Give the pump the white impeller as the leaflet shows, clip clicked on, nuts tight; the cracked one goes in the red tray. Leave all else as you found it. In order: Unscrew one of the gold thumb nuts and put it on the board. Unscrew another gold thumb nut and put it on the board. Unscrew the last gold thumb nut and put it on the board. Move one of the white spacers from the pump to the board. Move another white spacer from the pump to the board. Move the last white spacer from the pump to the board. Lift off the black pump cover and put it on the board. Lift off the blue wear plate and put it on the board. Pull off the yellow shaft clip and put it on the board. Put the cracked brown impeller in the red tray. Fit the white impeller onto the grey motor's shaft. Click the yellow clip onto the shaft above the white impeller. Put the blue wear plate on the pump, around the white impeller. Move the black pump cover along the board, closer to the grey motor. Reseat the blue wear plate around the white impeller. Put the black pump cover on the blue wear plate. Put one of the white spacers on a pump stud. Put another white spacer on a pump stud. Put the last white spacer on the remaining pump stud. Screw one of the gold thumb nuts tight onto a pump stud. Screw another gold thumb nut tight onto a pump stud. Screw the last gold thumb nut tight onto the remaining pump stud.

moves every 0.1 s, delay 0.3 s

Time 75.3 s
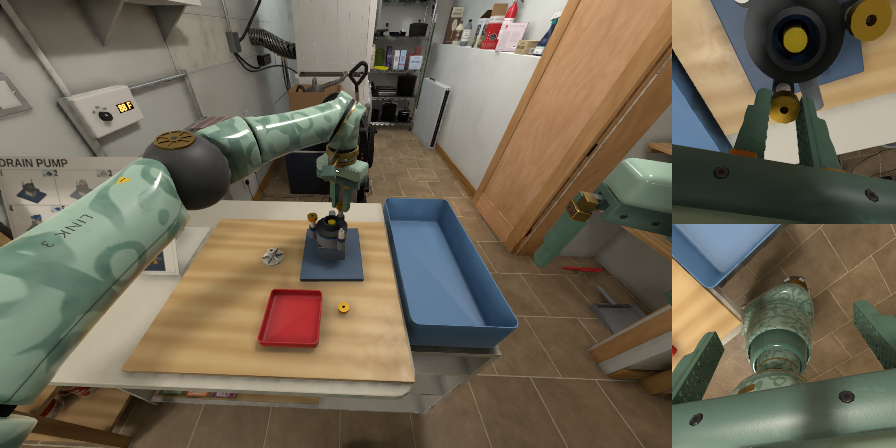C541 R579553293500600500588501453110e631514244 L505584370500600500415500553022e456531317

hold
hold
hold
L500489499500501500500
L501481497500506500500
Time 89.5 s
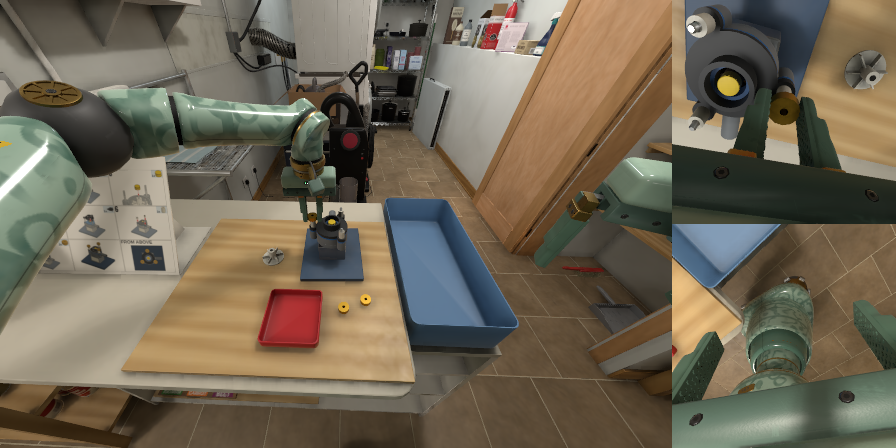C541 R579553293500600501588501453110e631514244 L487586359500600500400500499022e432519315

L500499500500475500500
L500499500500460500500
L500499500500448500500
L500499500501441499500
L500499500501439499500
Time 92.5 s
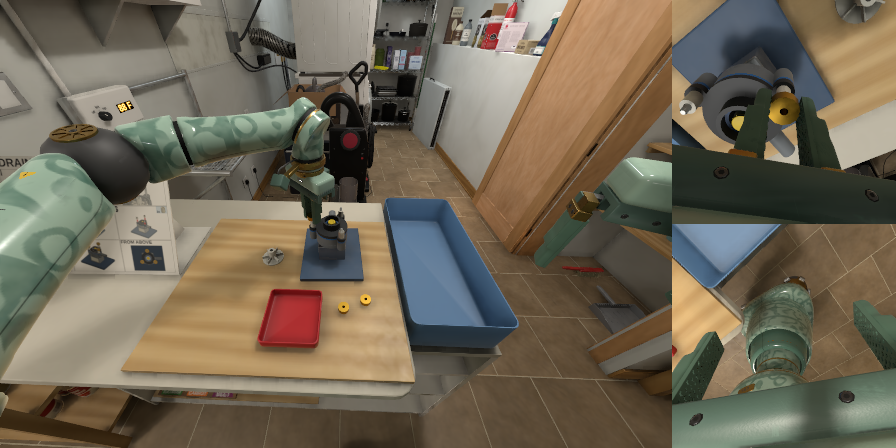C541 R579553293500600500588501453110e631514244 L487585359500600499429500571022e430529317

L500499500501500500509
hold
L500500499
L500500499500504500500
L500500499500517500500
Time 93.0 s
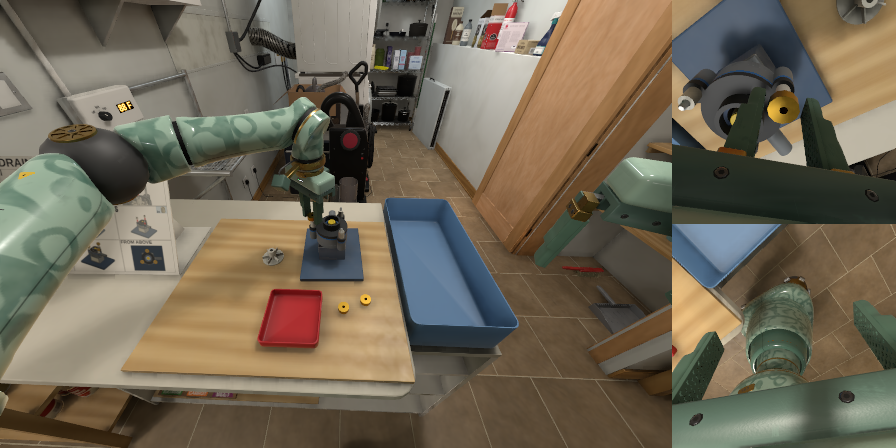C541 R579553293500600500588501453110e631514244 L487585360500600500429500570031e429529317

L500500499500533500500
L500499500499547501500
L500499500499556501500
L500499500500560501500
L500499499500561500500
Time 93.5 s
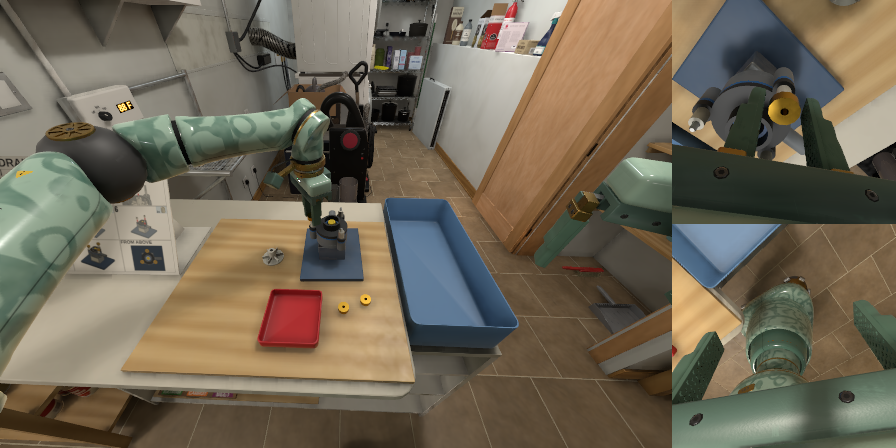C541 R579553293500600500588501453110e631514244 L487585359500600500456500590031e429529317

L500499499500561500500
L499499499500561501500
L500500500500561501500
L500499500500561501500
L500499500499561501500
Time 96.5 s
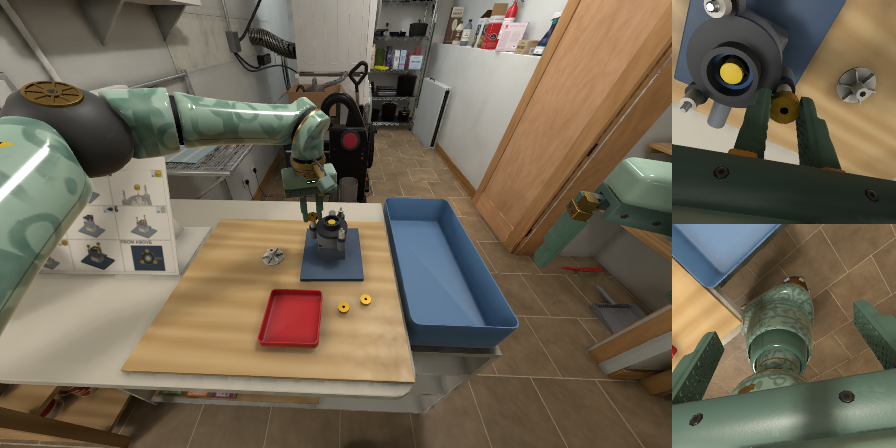C541 R579553293500600500588501453110e631514244 L487585359500600500406500467022e432519315

L501499500501439499500
L501499500501439499500
L501499500502439499500
L501499500502439499500
L501499500502439499500
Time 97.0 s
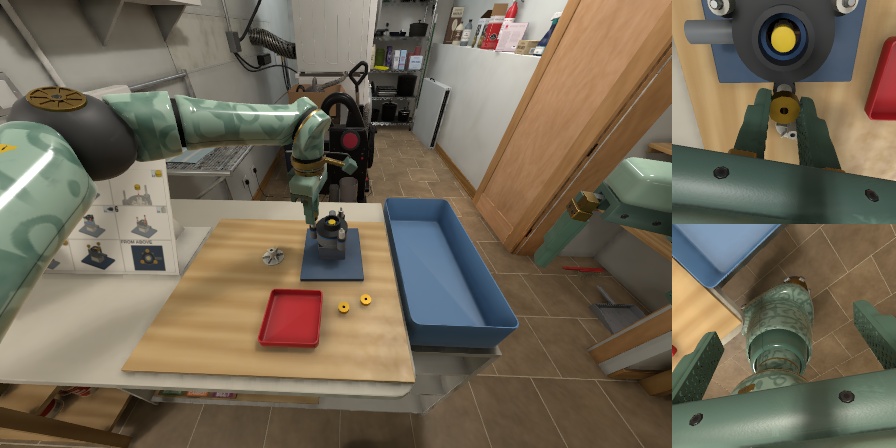C541 R579553293500600500588501453110e631514244 L487585359499600499499499400022e432520316

L501499500501439499500
L501499500501439499500
L501499500501439499500
L501500501502439499500
L501500501502439499500
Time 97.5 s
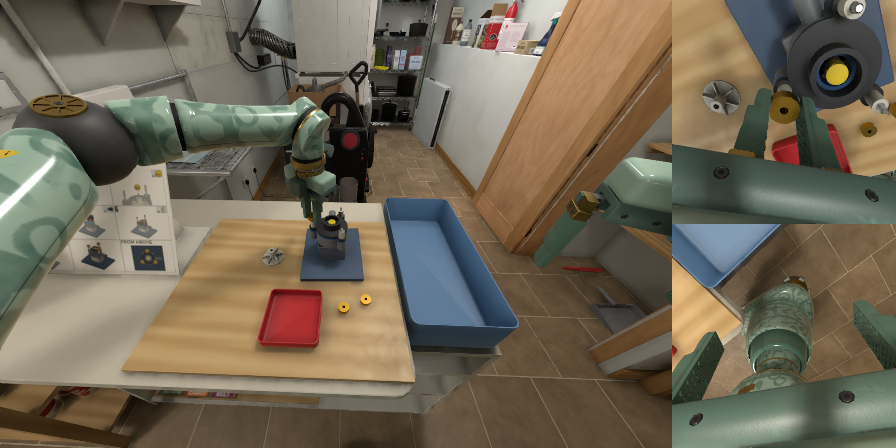C541 R579553293500600500588501453110e631514244 L487585359499600499584500446022e431522316

L500500501501439499500
L500500500501439499500
L500500500501439499500
L500500500501439499500e499501500
L500500500501439499500
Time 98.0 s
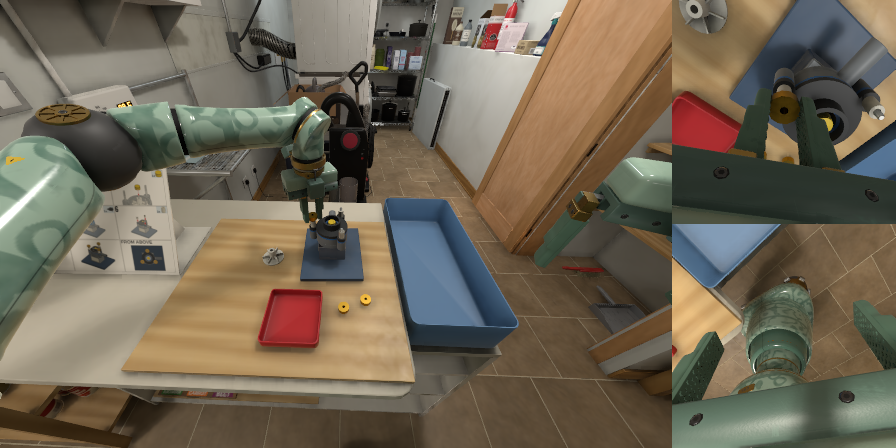C541 R579553293500600501588501453110e631514244 L487585359499600500585501552022e431524316

L500500500501439499500
L500500500501439499500
L500500500501441499500
L500500500501450499500
L500500500501462499500
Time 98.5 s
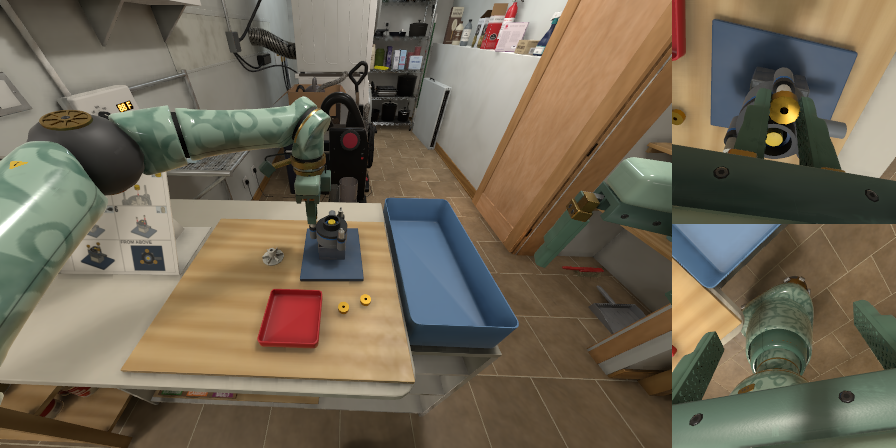C541 R579553293500600500588501453110e631514244 L487585359499600499479500598022e430526316

L500500500501479500500
L500500499500492500500
hold
hold
L500500499500501500510
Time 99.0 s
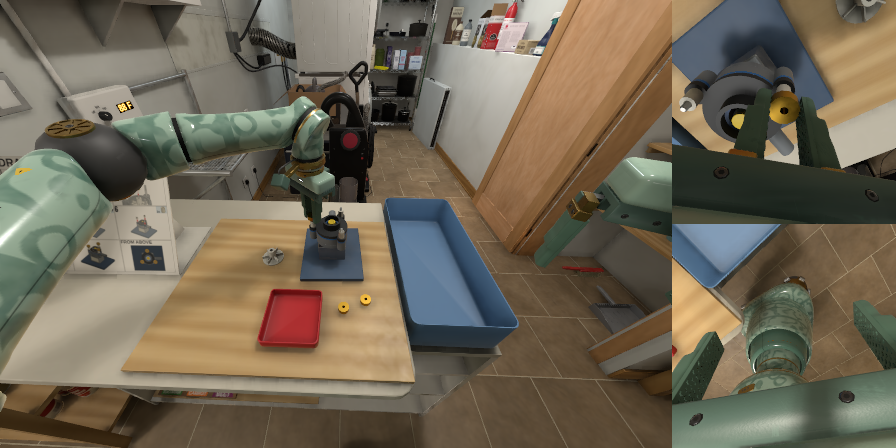C541 R579553293500600500588501453110e631514244 L487585360500600500429500570022e430528317

L500500499500501500509
hold
L500499500
L500499500500503500500
L500499500500517500500
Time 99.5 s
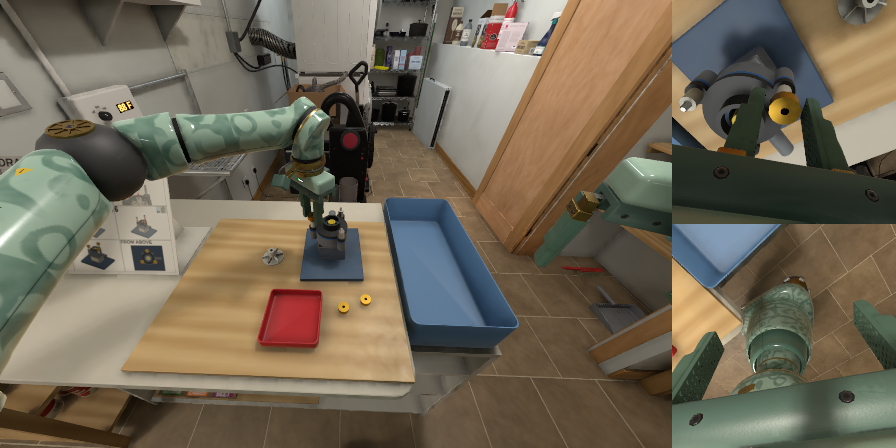C541 R579553293500600500588501453110e631514244 L487585359500600500429500570031e430528317

L500499500500532500500
L500499500500547500500
L500500499500556501500
L499500499500560501500
L500499499500561501500
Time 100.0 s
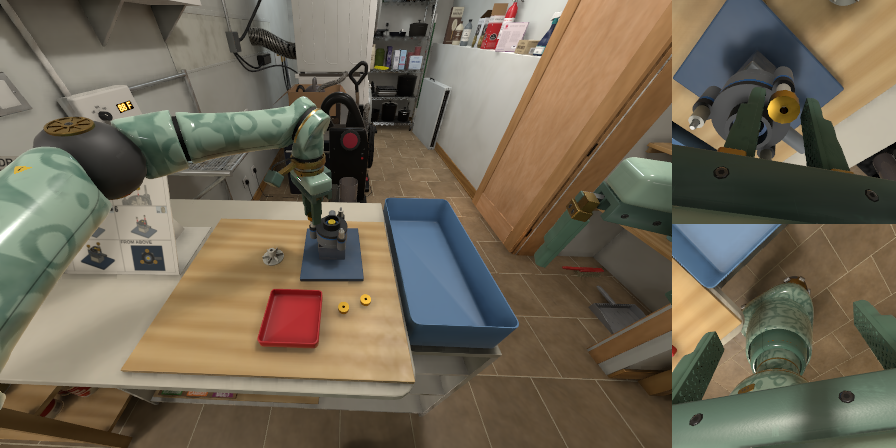C541 R579553293500600500588501453110e631514244 L487585360500600500456500590031e430527317

L500499500500561501500
L500499500499561500500
L499499500499561501500
L499499499500561501500
L500499499500561500500
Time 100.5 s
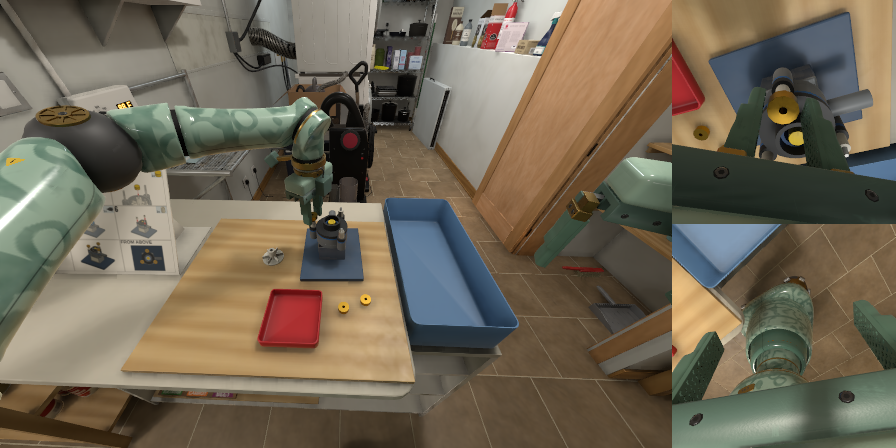C541 R579553293500600500588501453110e631514244 L487585360500600500560500580031e430524316

L500499500500561500500
L500499500500561501500
L500500499500561501500
L500500499499561501500
L500499500499561501500
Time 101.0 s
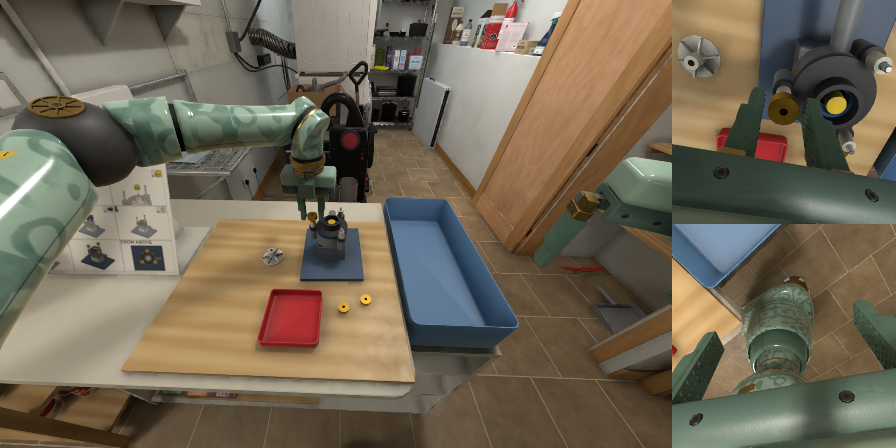C541 R579553293500600500588501453110e631514244 L487585360500600500595500469031e431522316

L500499500500561500500
L500499500500561500500
L499499499499561501500
L500499499499561501500
L500500499500561501500
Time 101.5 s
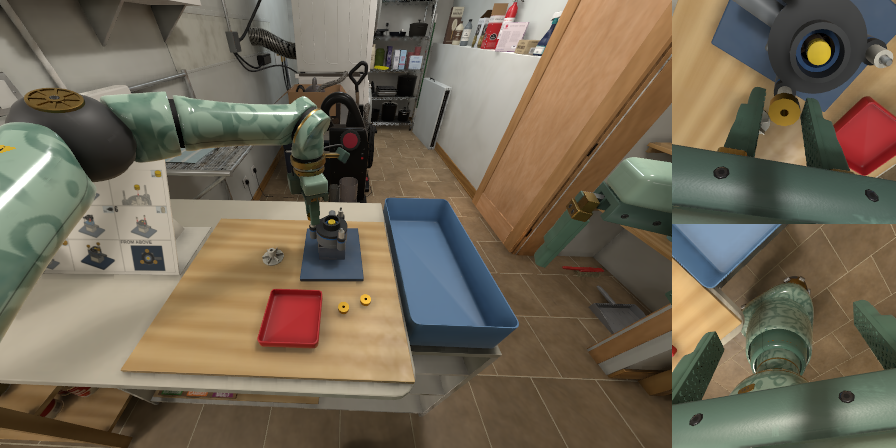C541 R579553293500600500588501453110e631514244 L487585360500600500513500401031e431520315

L500500500500561501500
L499499500499561501500
L500499500499558501500
L500499499500550500500
L500499499500539500487
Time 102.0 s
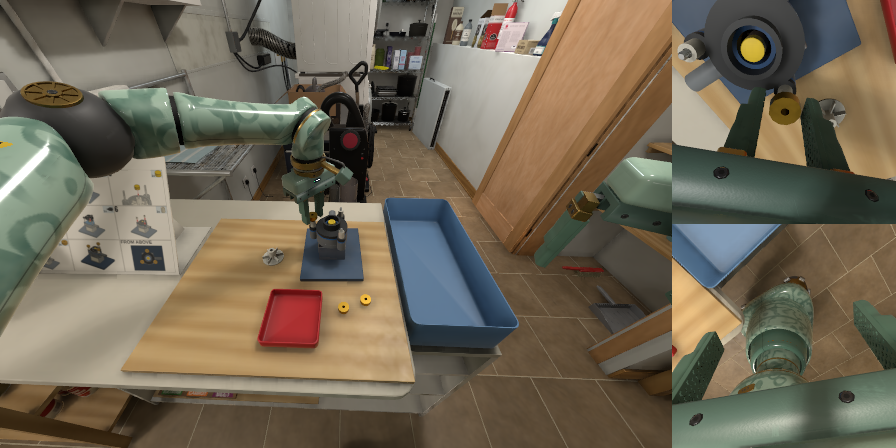C541 R579553293500600500588501453110e631514244 L487585360500600500423500436031e432519315

L499499499500522500500
L500500500
hold
L500500500500496500500
L500500500500482500495
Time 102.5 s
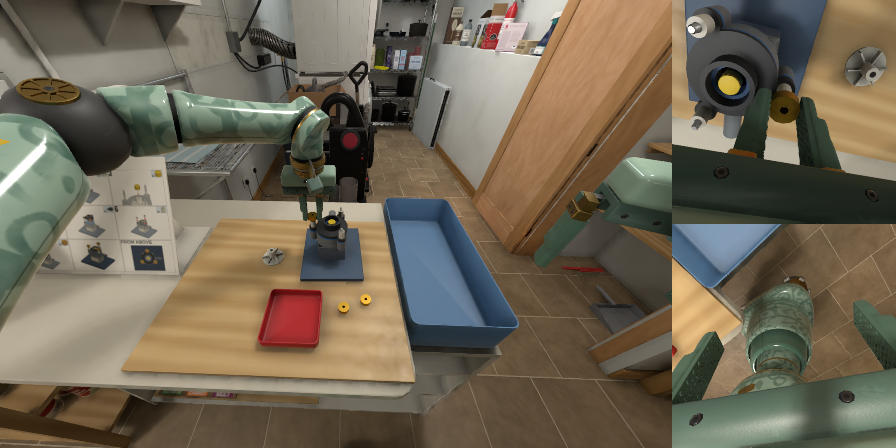C541 R579553293500600500588501453110e631514244 L487585360500600500400500500022e432518315

L500500500500467500500
L500500500500453499500
L500500500500444499500
L500500500501440499500
L501500500501439499500
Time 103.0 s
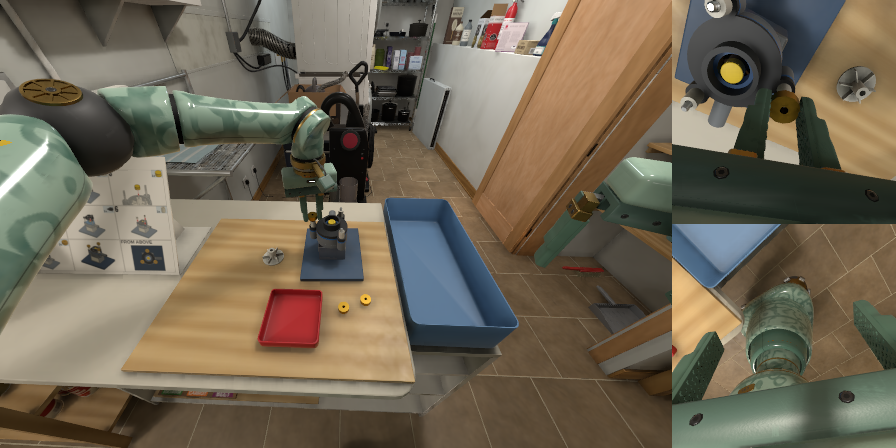C541 R579553293500600501588501453110e631514244 L487585360499600500406499467022e432518315

L501500500501439499500
L501500500501439499500
L501500500502439499500
L501500500502439499500
L501500500502439499500
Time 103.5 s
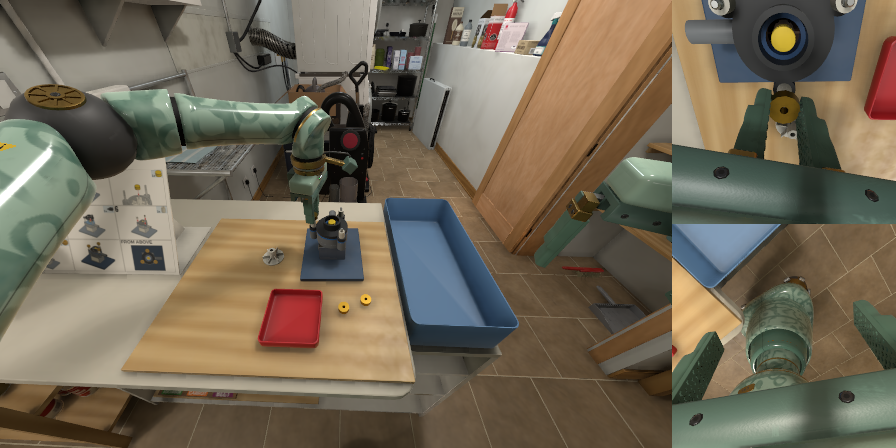C541 R579553293500600501588501453110e631514244 L487585359499600499487499401022e432519315

L501500500501439499500
L501500501501439499500
L501500501501439499500
L501500501502439499500
L500500501502439499500
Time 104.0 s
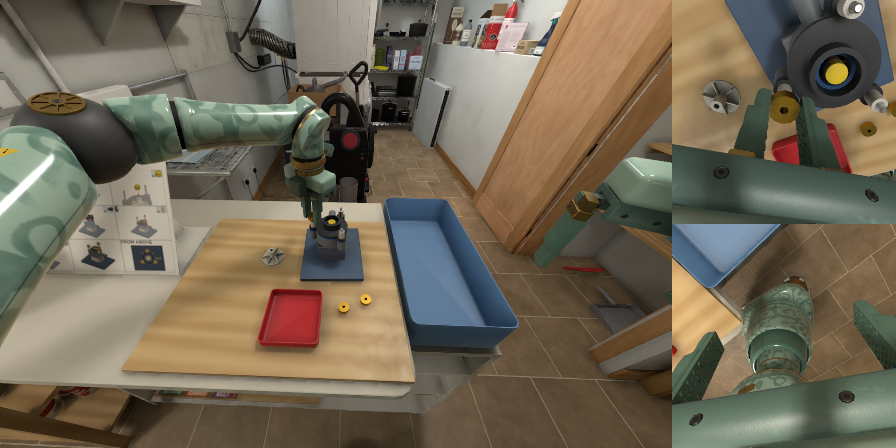C541 R579553293500600501588501453110e631514244 L487585359499600499590500456022e431522316

L500500501501439499500
L500500501501439499500
L500500501501439499500
L500500500501439499500
L500500500501439499500
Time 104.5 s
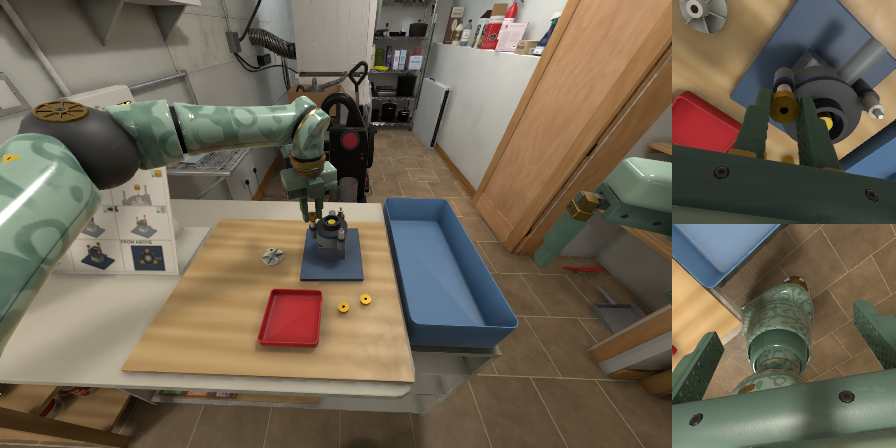C541 R579553293500600501588501453110e631514244 L487585359499600499579501562022e431524316

L500500500501439499500
L500500500501439499500
L500500500501441499500
L500500500501450499500
L500500500501462500500
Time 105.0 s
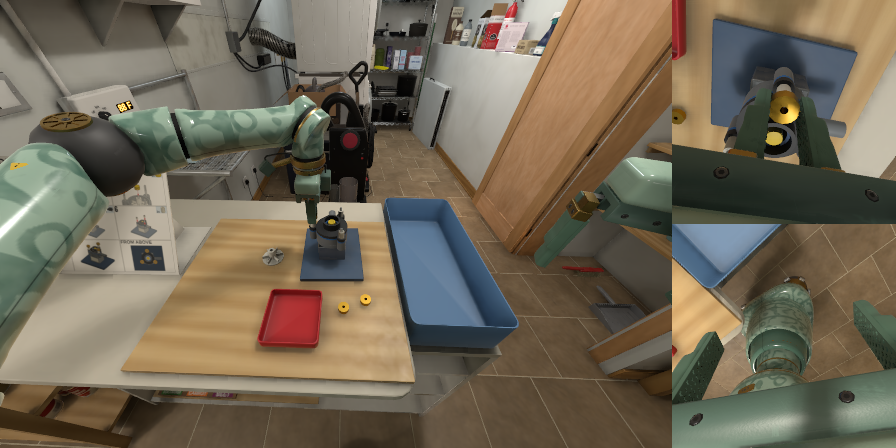C541 R579553293500600500588501453110e631514244 L487585359500600499490501599022e430526316

L500500500501478500500
hold
hold
L500500500500501500510
L500500500500501500509
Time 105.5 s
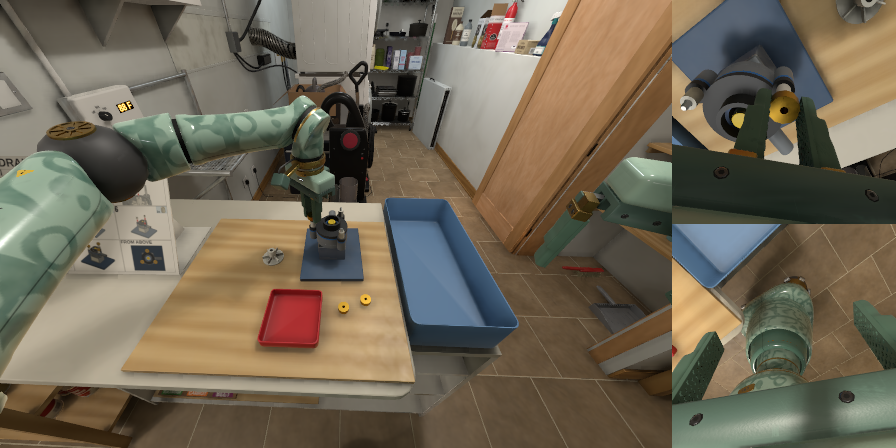C541 R579553293500600501588501453110e631514244 L487585360500600500429500570022e430529317

L500500500501500500500
hold
L500499499
L500499499500510500500
L500499499500525500500
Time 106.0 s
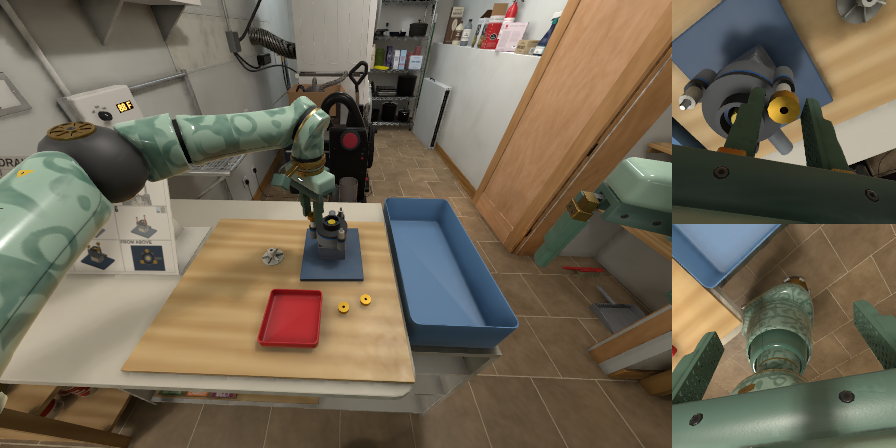C541 R579553293500600500588501453110e631514244 L487585360500600500429500570031e430529317

L500500500500540501500
L500500500499552501500
L500499500499559501500
L499499499500561501500
L499499499500561500500
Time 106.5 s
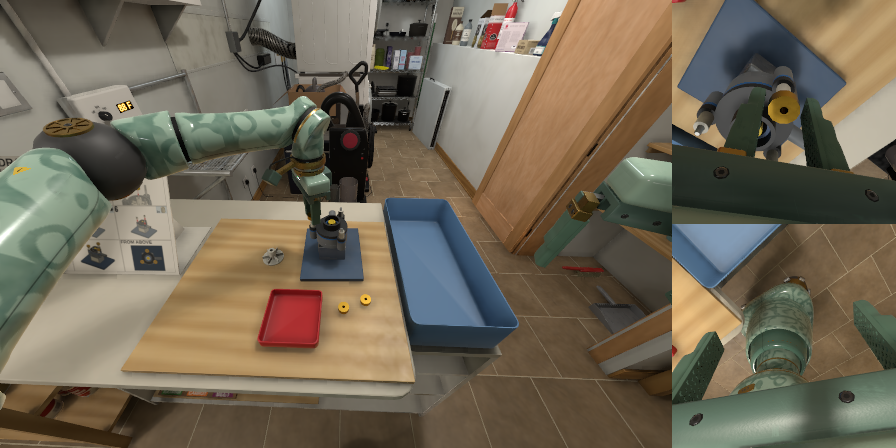C541 R579553293500600500588501453110e631514244 L487585360500600500475500597031e430527317

L499500499499561501500
L500499500499561501500
L500499500500561501500
L500499500500561500500
L500500499500561500500
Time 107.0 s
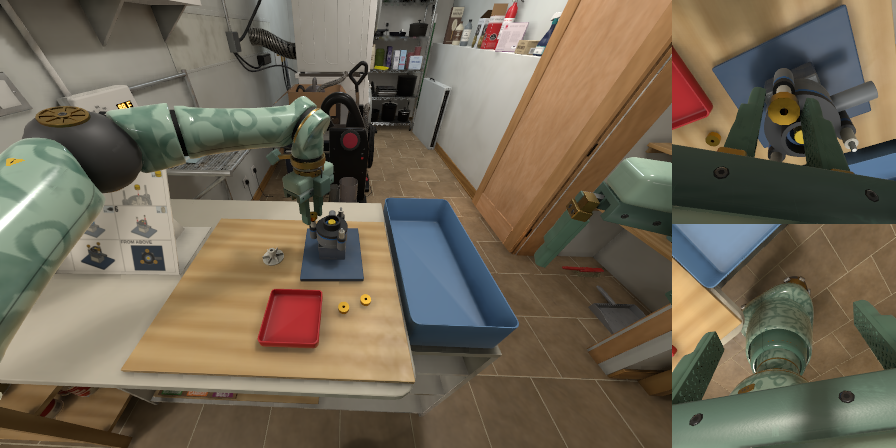C541 R579553293500600500588501453110e631514244 L487585360499600500577501564031e431524316

L500499499500561500500
L500499500500561501500
L500499500500561501500
L500500499499561501500
L500500499499561501500
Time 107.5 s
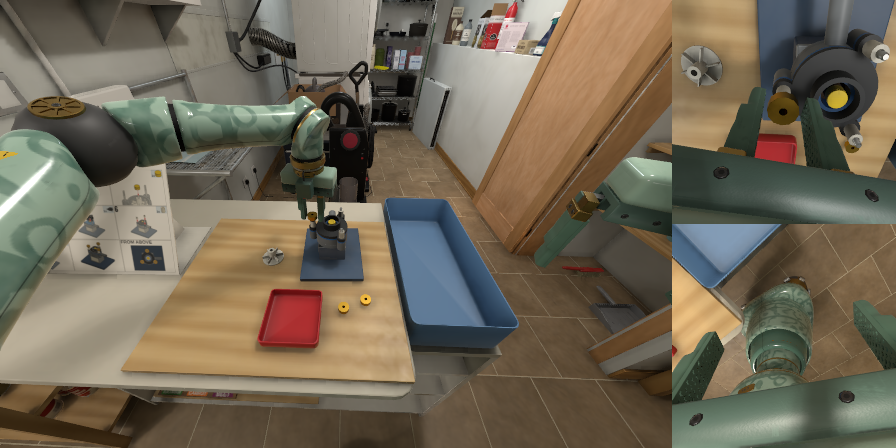C541 R579553293500600500588501453110e631514244 L487585360500600500591500459031e431522316

L500499500500561501500
L500499500500561500500
L500499499499561501500
L499500499499561501500
L500499500500561501500
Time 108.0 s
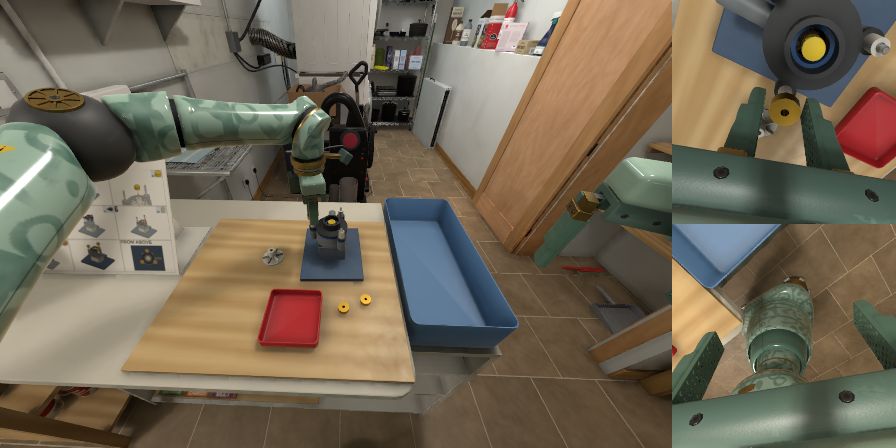C541 R579553293500600500588501453110e631514244 L487585360500600500513500401031e431520315

L499499500500560500500
L500499499499560501500
L500500499499555501500
L500499500500546501487
L499499500500530500500
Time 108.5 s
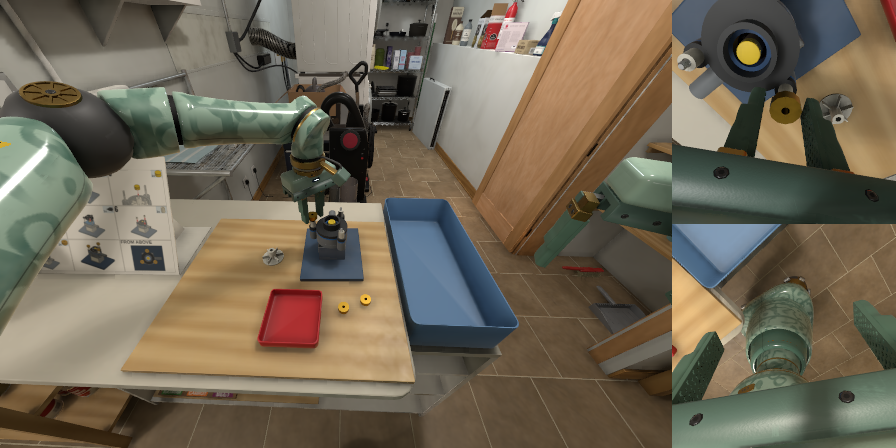C541 R579553293500600500588501453110e631514244 L487585360500600500417500445031e432519315

L499499499500513500500
hold
hold
L500499499500490500495
L500499499500475500500
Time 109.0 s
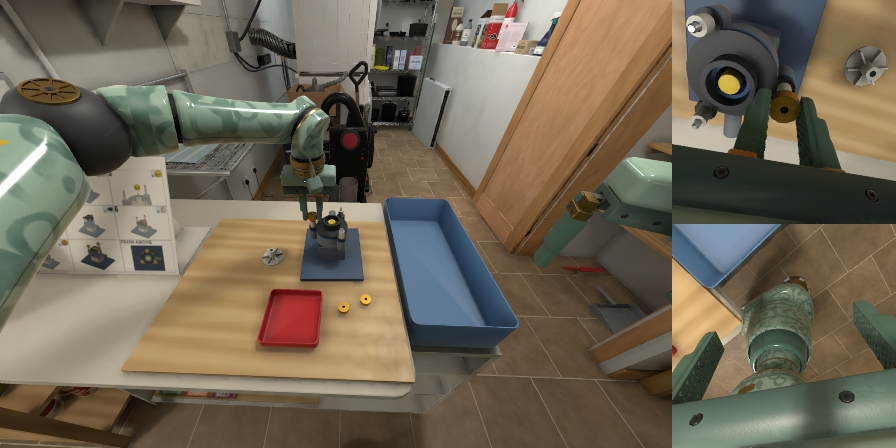C541 R579553293500600500588501453110e631514244 L487585360500600500400500500022e432518315

L500499499500460499500
L500499499500448499500
L501499499500441499500
L501499499501439499500
L501499500501439499500
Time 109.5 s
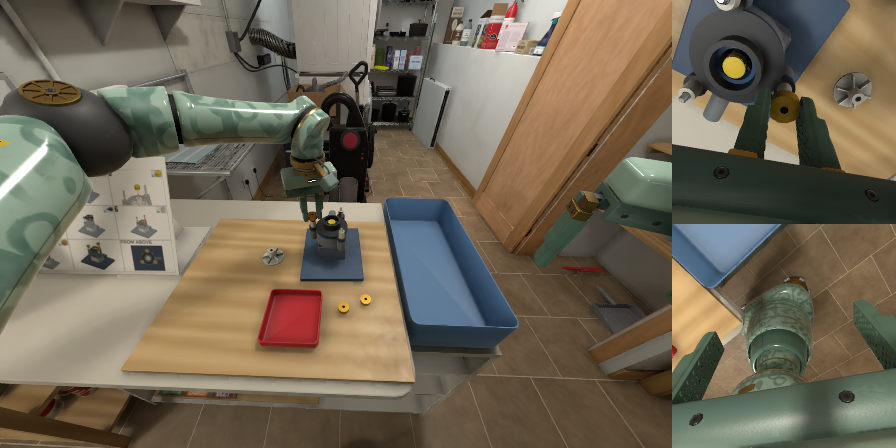C541 R579553293500600500588501453110e631514244 L487585360499600500415499448022e432519315

L501499500501439499500
L501499500502439499500
L501499500502439499500
L501499500502439499500
L501499501502439499500
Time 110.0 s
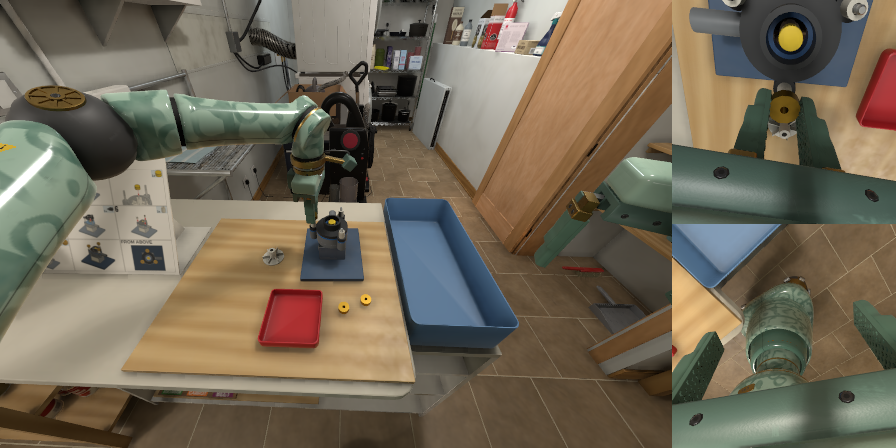C541 R579553293500600500588501453110e631514244 L487585359499600499499499400022e432520315

L501499501502439499500
L501499501502439499500
L501499501501440499500
L501499501501440499500
L501499501502439499500
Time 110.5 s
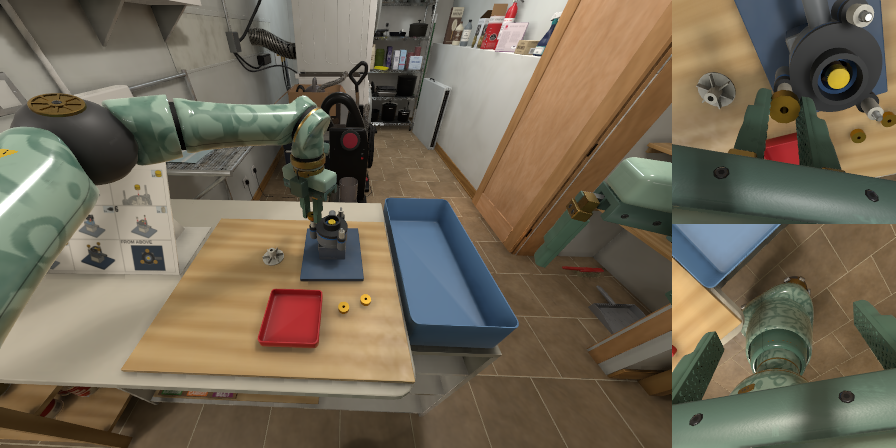C541 R579553293500600501588501453110e631514244 L487585359499600499594500466022e431522316

L500499501502439499500e498501500
L500499501501439499500
L500500501501439499500
L500500501501439499500
L500500501501439499500
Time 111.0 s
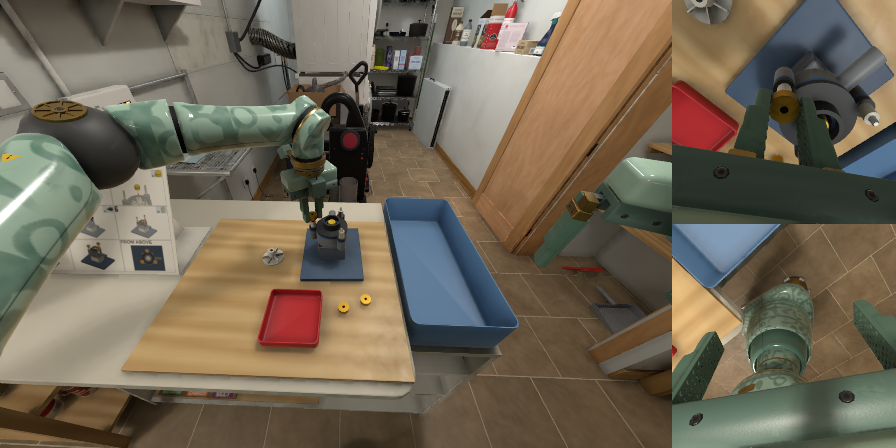C541 R579553293500600500588501453110e631514244 L487584359499600499572501570022e431523316

L500500501501439499500
L500500500501439499500
L499500500501445499500
L500500499500454499500
L500500499500470500500
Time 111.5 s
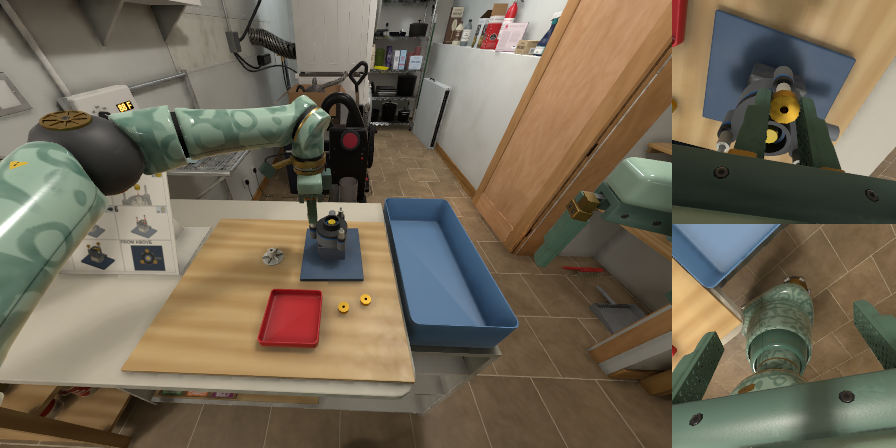C541 R579553293500600501588501453110e631514244 L487584360500600500468500595022e430526317

L500500500500487500500
hold
hold
hold
hold
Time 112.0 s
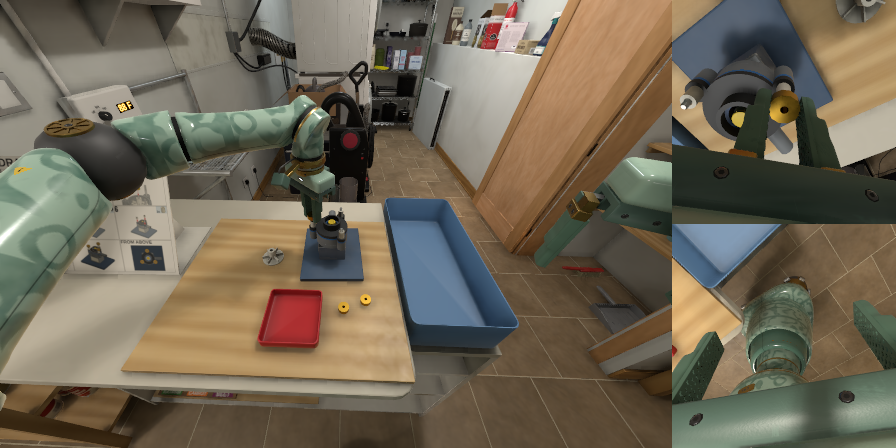C541 R579553293500600500588501453110e631514244 L487584360500600500429500570022e430528317

L500498499
L500496499
L500494499
L500494499
hold
L500498500
hold
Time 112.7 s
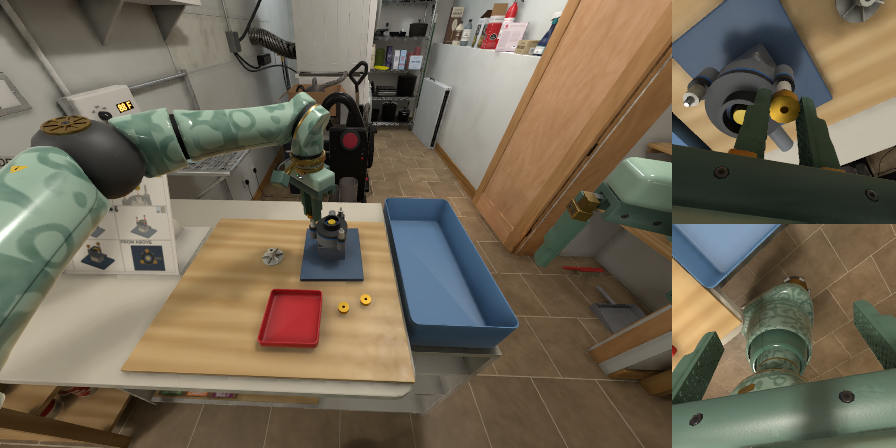C541 R579553293500600500588501453110e631514244 L487583360500600500429500571022e430527317

hold
L501490498500504500500
L505482495500510500500
L518483486500523500500
L532491477500537501500
L541496470500547501500
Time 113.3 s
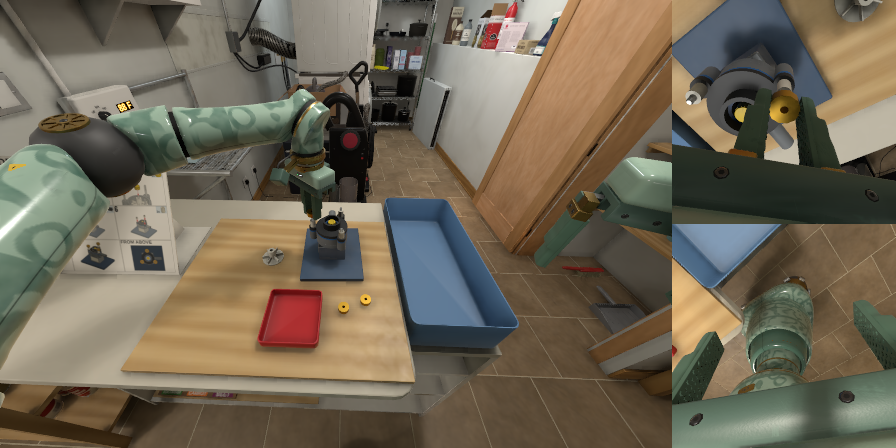C541 R579553293500600500588501453110e631514244 L488581359500600500431500572022e430526316

L545499467499550500500
L546499466499552500500
L546500466500552500500
L543504468500552500500
L539512471500552500500
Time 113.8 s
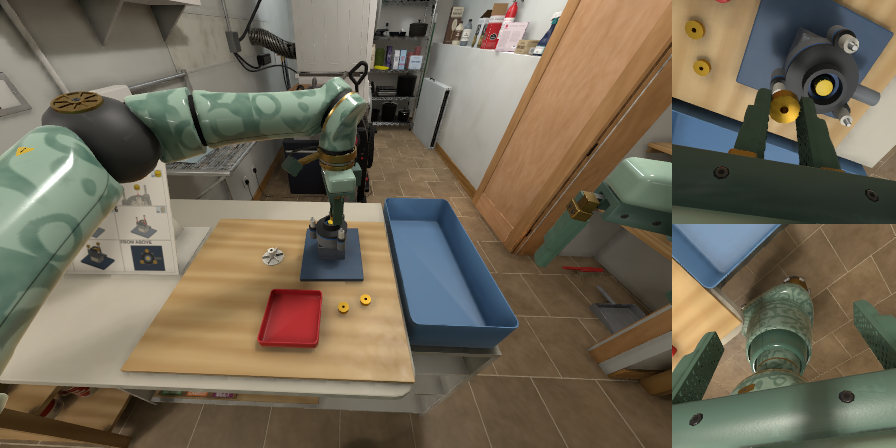C541 R579553293500600500588501453110e631514244 L506577346499600500501500600022e443520316

L531527477499552500500
L522541484500551500500
L511552492500548499500
L503557497500542499500
L499552499500532500500
